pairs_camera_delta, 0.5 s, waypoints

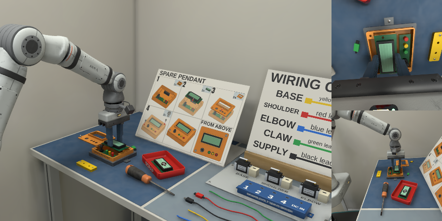R -186 112 1242, -3 95 33, -63 24 -74, 35. Camera 566, 2 -95 -32

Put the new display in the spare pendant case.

position x=-1 y=+12 z=+4 grip=-35
